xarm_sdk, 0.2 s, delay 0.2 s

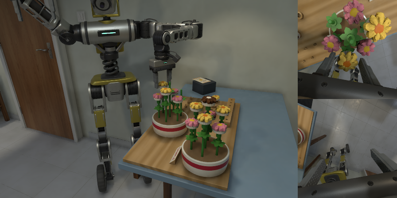R 401 -268 551, 0 0 -100, 0 -100 0, 110. L 443 216 237, 0 1 -100, 31 -95 -1, 58. Base. Camera 1354 -16 572, -90 16 -40, 19 98 -4
right.set_servo_cartesian([401.5, -268.3, 551.4, -180.0, 0.0, 0.0])
right.set_gripper_position(850)
left.set_servo_cartesian([442.9, 216.3, 237.0, -179.7, 0.0, 18.3])
left.set_gripper_position(445)
base.move(0.0, 0.0, 0.0)

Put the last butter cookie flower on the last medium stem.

right.set_servo_cartesian([401.2, -268.4, 551.7, -180.0, 0.0, 0.0])
left.set_servo_cartesian([442.4, 216.8, 260.5, -179.7, 0.0, 18.3])
